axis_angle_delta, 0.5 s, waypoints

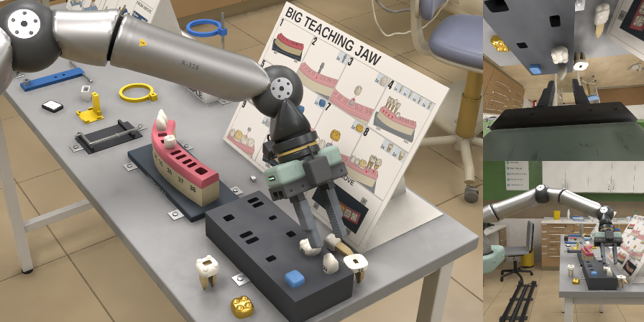R 680 -278 107, -1 -61 -79, 100 -1 0, 34. Camera 112 -910 809, 46 69 -56, 83 -55 0

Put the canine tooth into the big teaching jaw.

position: -0.1 -1.5 -3.5; rotation: -0.75 -0.42 0.51 0.6
